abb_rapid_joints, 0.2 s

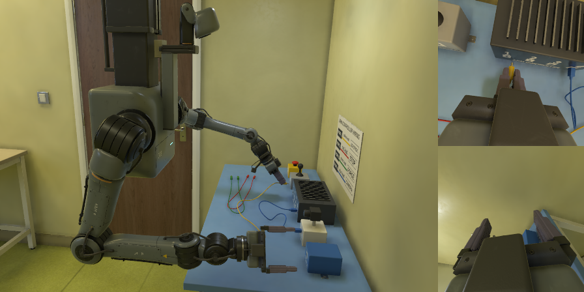R joints -24 -3 -1 121 -6 -5 60, 498 -198 202, 99 10 3, 8 -45 -89, 94. L joints 5 74 -18 86 -39 -10 78, 526 582 105, 60 -1 -80, -1 -100 0, 11. Torso joints 461. Base. Camera 388 -1035 720, -11 96 -27, 99 12 2
T_ROB_R: MoveAbsJ [-24.4,-3.2,-1.4,121.3,-6.1,-5.5,60.2], vmax, fine, tool0;
T_ROB_R: g_MoveTo 94.0;
T_ROB_L: MoveAbsJ [4.6,74.1,-17.5,85.7,-38.5,-9.6,78.3], vmax, fine, tool0;
T_ROB_L: g_MoveTo 11.5;
Set_torso [461.2];
Set_base [0.0,0.0,0.0];

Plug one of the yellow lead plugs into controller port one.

T_ROB_R: MoveAbsJ [-24.3,-3.2,-1.4,121.3,-6.1,-5.5,60.2], vmax, fine, tool0;
T_ROB_L: MoveAbsJ [6.4,71.2,-19.1,82.0,-37.7,-9.4,74.8], vmax, fine, tool0;
T_ROB_L: g_MoveTo 0.0;
